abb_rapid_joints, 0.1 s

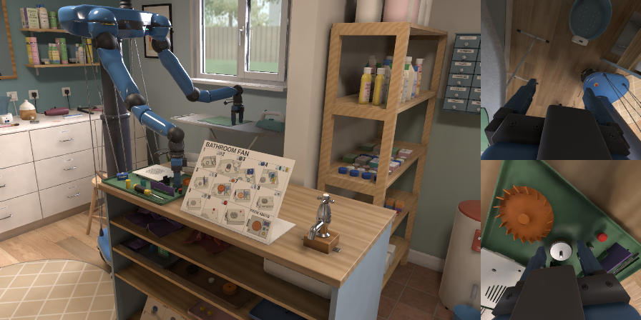R joints 13 35 43 0 -77 -50, 604 -337 30, 0 0 -100, 60 -80 0, 63. L joints 53 26 73 0 -100 -53, 391 624 121, 0 0 -100, 0 -100 0, 94. Torso joints 833. Base. Camera 1594 -1594 639, -45 84 -30, 88 47 2
T_ROB_R: MoveAbsJ [13.1,34.5,42.8,0.1,-77.2,-49.7], vmax, fine, tool0;
T_ROB_R: g_MoveTo 62.5;
T_ROB_L: MoveAbsJ [52.7,26.4,73.2,0.0,-99.6,-52.6], vmax, fine, tool0;
T_ROB_L: g_MoveTo 94.0;
Set_torso [832.6];
Set_base [0.0,0.0,0.0];

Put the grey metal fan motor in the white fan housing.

T_ROB_R: MoveAbsJ [13.0,34.6,42.7,0.1,-77.2,-49.6], vmax, fine, tool0;
T_ROB_R: g_MoveTo 22.5;
Set_base [0.1,0.1,0.0];
